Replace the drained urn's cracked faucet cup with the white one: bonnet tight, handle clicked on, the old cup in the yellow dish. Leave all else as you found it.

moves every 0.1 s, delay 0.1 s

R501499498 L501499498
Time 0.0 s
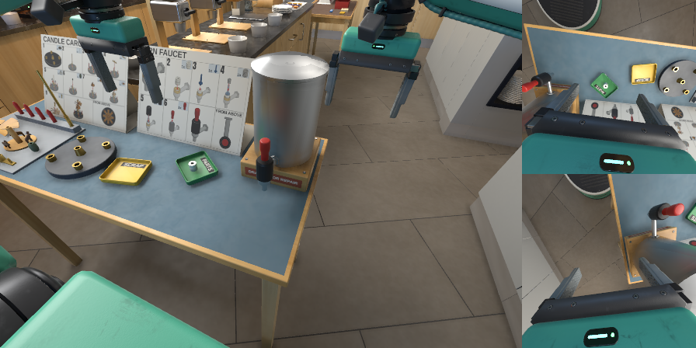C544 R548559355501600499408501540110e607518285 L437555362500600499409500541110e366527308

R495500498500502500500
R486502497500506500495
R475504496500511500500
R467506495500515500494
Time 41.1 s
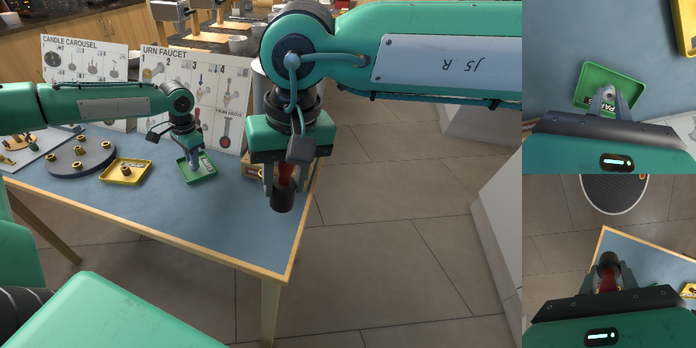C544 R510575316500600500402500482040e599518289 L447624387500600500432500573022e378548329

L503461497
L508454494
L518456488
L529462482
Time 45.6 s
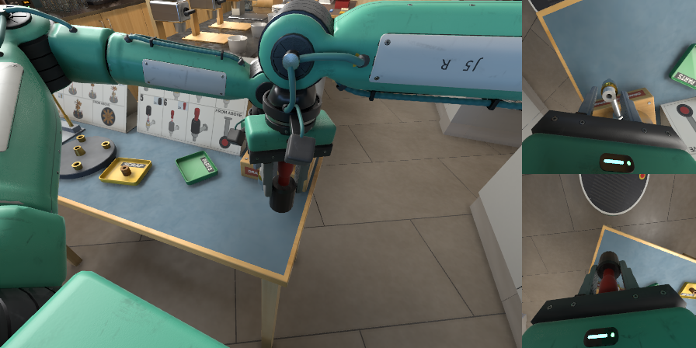C544 R510575316500600500402500482040e599518289 L502601356500600500432500573043e412529346

L492475499
L478473500
R499501505500498500500 L463477501
R496503517500494500500 L453481501
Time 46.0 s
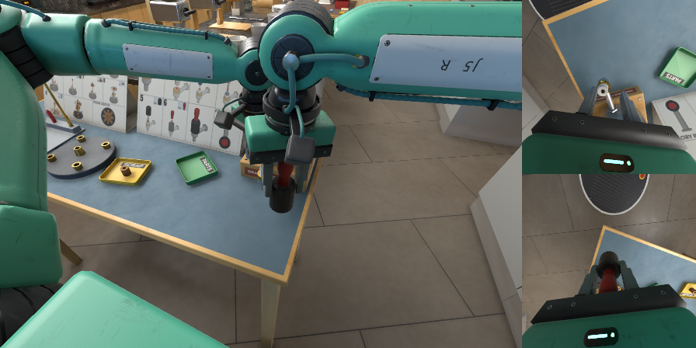C544 R510575316500600500402500482040e598518289 L495591356500600501432500573043e406527343

R494506531500489500500 L448484502e455509477
R493509543500484500500 L447486502e455511474
R493511549501482500500 L448486502e458514473
R492511548501482500500 L449486501e461517473
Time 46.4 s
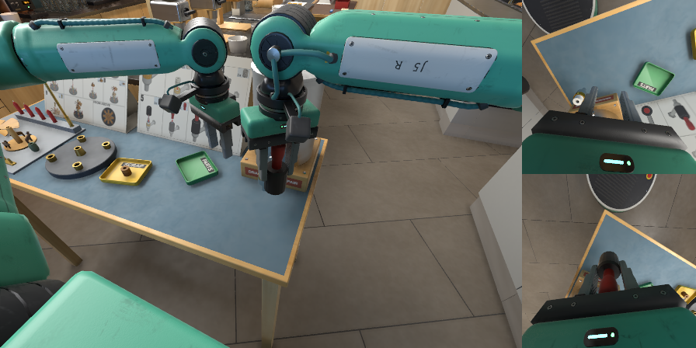C544 R507578331500600499407499464040e594523294 L474585357501600501432500573043e387530333

R493511543501483500500 L452486501e466516474
R494511538501485500500 L457488501e473517478
R495511532502488500500 L465490500e480514482
R497509524502491500500 L475492500e487511488
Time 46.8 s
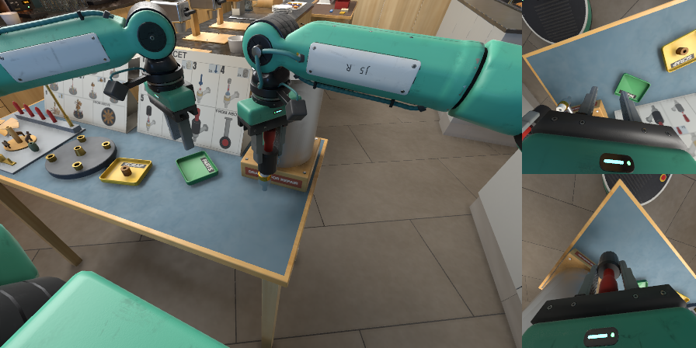C544 R504583350500600499418499443040e584531300 L454581358501600500432500573043e372538321

R499506514501494500500 L485494500
R500502505
R500499500
hold
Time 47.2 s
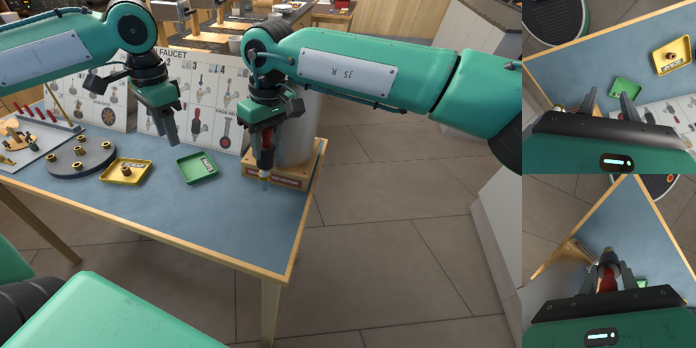C544 R503586355500600500422500438040e580534301 L449579358500600500432500573043e368542317

L500499498
hold
hold
hold
R501504499
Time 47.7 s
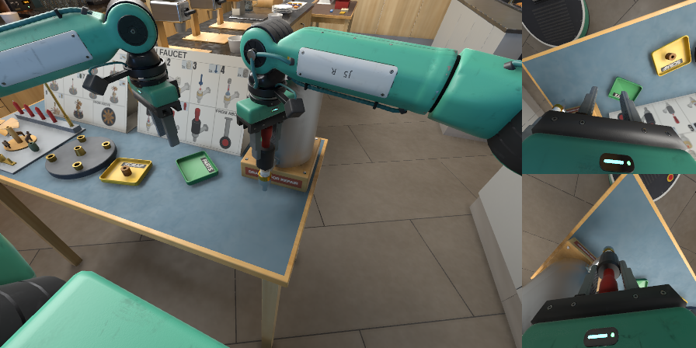C544 R503586355500600500422500438040e580534301 L448579358500600500432500573043e368542317

R501510499
R501512499
R500510499
R500509498
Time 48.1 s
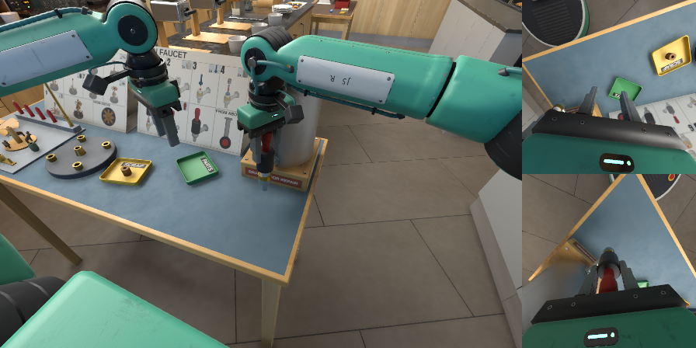C544 R503589355500600500422500438040e580536302 L448579358500600500432500573043e368542317

R500508498
R501508499
R501508499
R501505498
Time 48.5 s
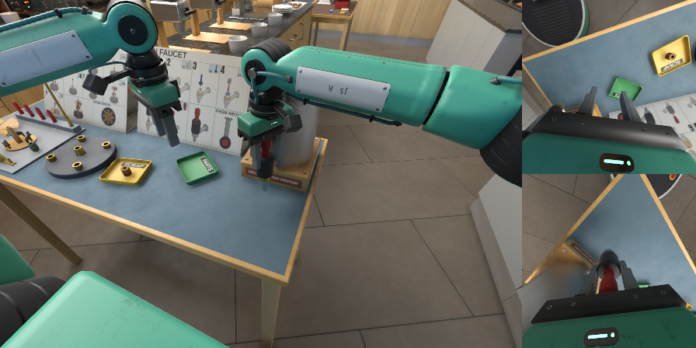C544 R503593355500600500422500438040e580538302 L448579358500600500432500573043e368541317

hold
hold
R501500498500500500490
hold
hold
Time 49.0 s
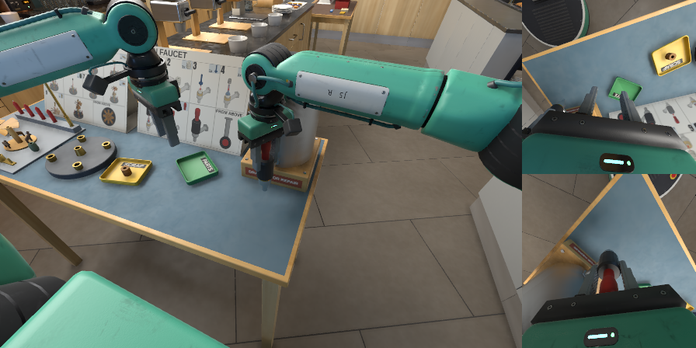C544 R503595355500600500422500438039e580539302 L448579358500600500432500573043e368541317

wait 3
R501500498500523500500
R501500499500546500500e496492499
R501500499499556500500
R501500499499557500500
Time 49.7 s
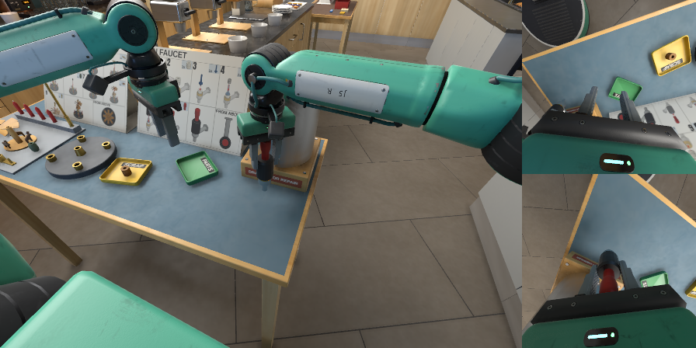C544 R503595356500600500403500476039e580537302 L448579358500600500432500573043e368542317

R501500499499557500500
R501500498499556501500
R501499498499558501500e495489498
R501499498499557501500
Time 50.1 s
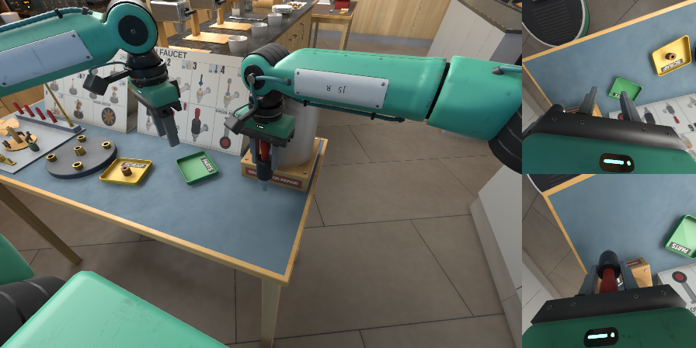C544 R503595356501600500417500555039e579533301 L448579358500600500432500573043e368541317

R501498498500557501500
R501498498500556501500
R501497498500558501500
R501497498500557501500e493486496
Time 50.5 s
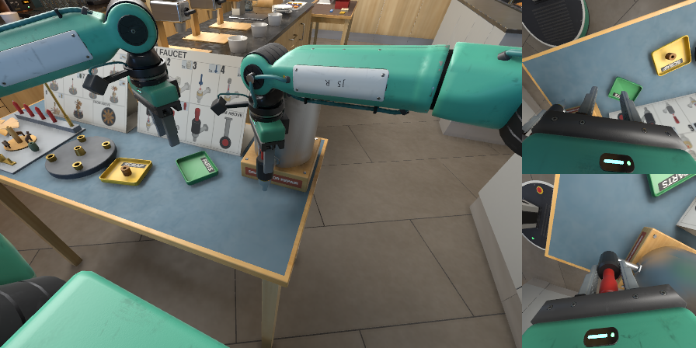C544 R503595355501600500486500599039e577528300 L448579358500600500432500573043e368541317

R501496498500557501500
R501496498500553501500
R501495498500534501500
hold
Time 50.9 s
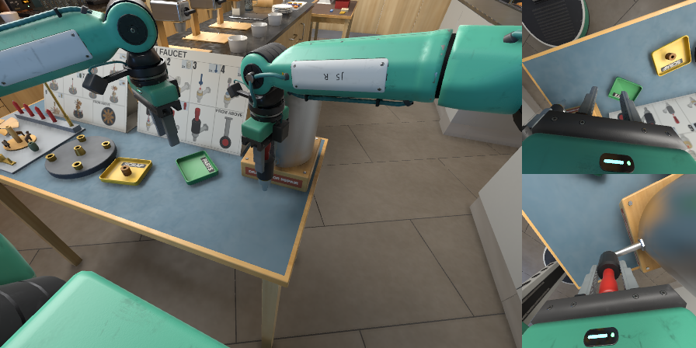C544 R504595355501600500559500581039e575522298 L449579358500600500432500573043e368541317

hold
hold
R501495498500477500514
R501495498500454500500
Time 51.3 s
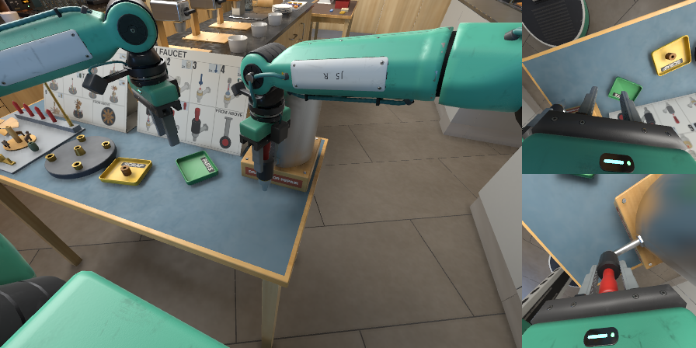C544 R504595355501600500561500579041e575521297 L449579358500600500432500573043e368541317

R501498498500443501500
R501501499500443500500e504515505
R500501500500443500500
R499500499501444500500
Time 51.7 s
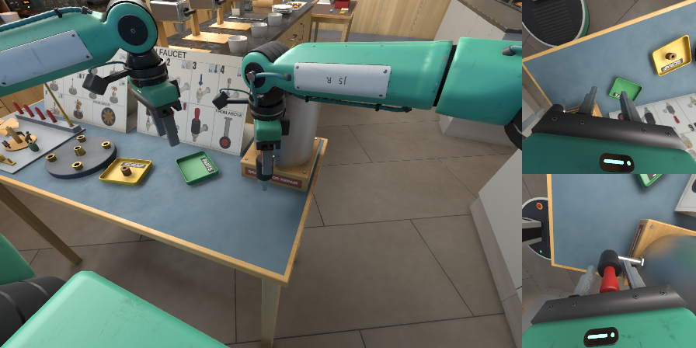C544 R504594355501600500483500599053e577526299 L448579358500600500432500573043e368542317

R500500498501443500500
R501499498500443500500
R501500498500443500500e501511503
R501500499501444500500
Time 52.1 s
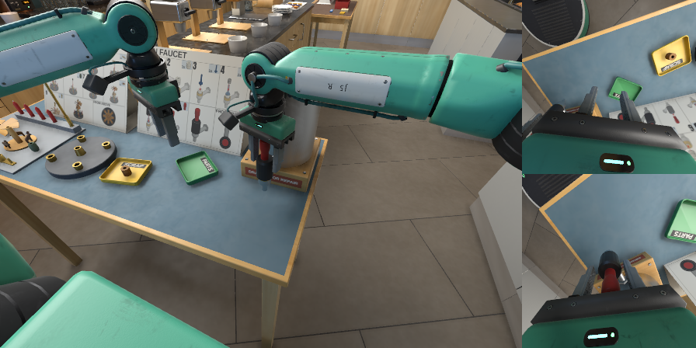C544 R503594355500600500416500554053e579532301 L448579358500600500432500573043e368542317

R500500498501443500500
R500500498500443499500
R501500499500443499500
R500500499501447500479
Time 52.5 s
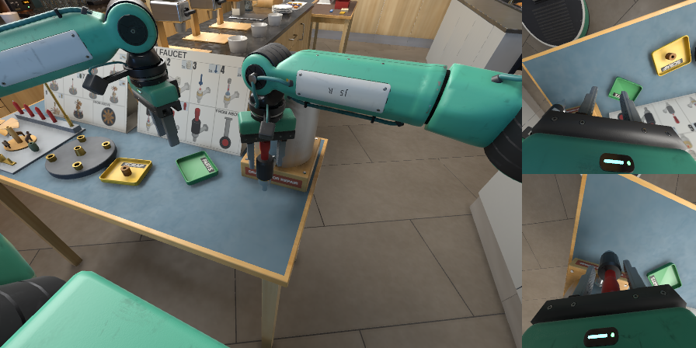C544 R503595355500600500403500474053e580536302 L448579358500600500432500573043e368541317

R501499498501466500500
R501499498500492500500
R501499498500522500500
R501499498500545500500e496491499
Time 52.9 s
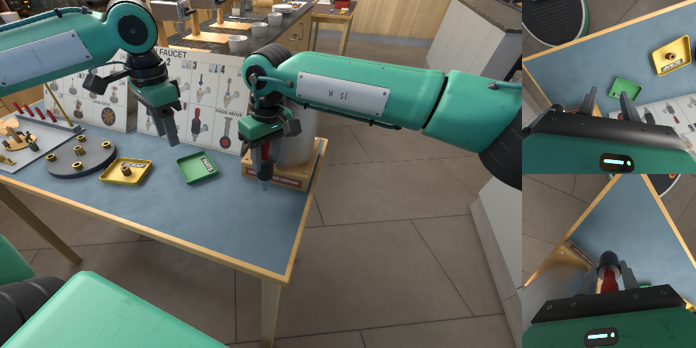C544 R503595355500600500418500442041e581539302 L448579358500600500432500573043e368541317

R501499498499555500500
R501499498499557500500
R501499498499557500500
R501499498499558500500
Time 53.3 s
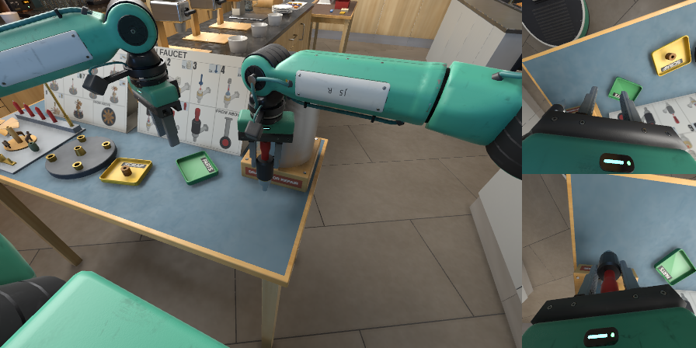C544 R503595355500600500401500517041e580535302 L448579358500600500432500573043e368541317

R502499498500558501500e495488498
R502499498500558501500
R502499498500558500500
R502499498500558500500
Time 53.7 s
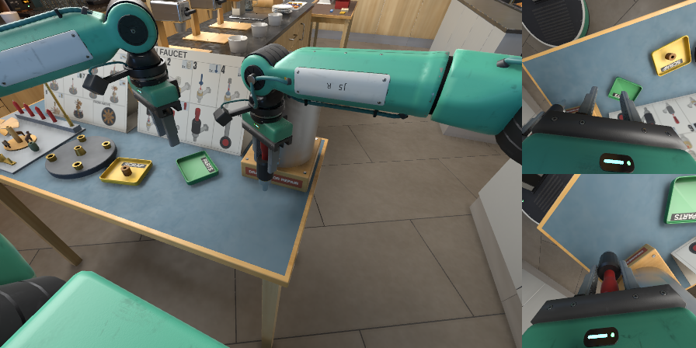C544 R503595355500600500446500584041e579530300 L449579358500600500432500573043e368541317

R502499498500558501500
R502499498500558501500e493487497
R502499497499557500500
R502499497499553500500
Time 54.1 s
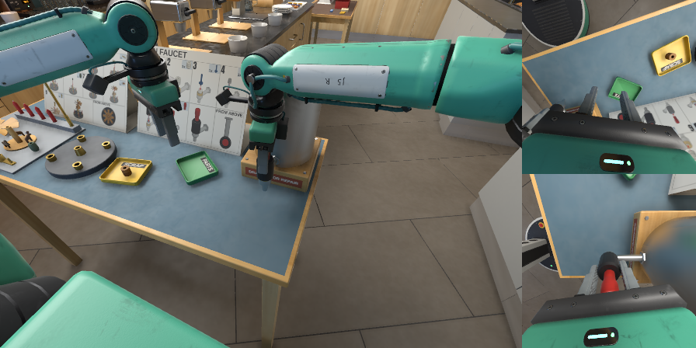C544 R503595355500600500527500596041e577525299 L449579358500600500432500573043e368541317

R502499497499534500500
R502498497499514500500
hold
hold
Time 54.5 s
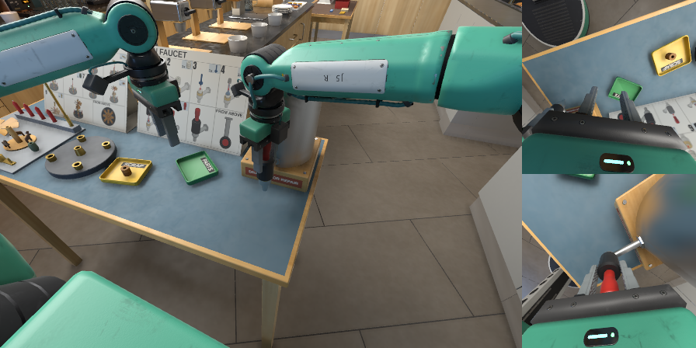C544 R503595355500600500563500578041e575522298 L449579358500600500432500573043e368541317

R502498497500477500512
R502498497500454500500
R502499498500445500500
R501500499500444499500e501514505
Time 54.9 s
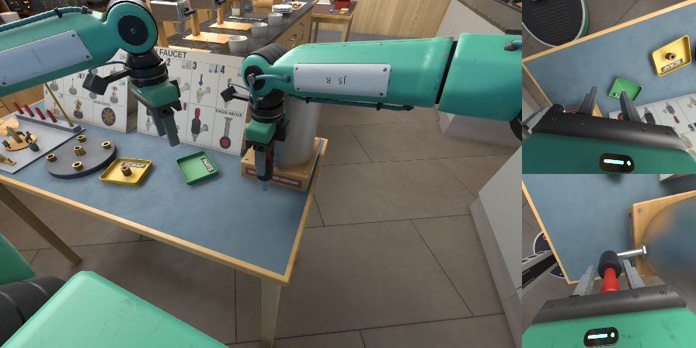C544 R504595355500600501525499597053e577524299 L449579358500600500432500573043e368541317

R500500499500444499500
R499499498500442500500
R500499498500443500500
R501499498501443500500
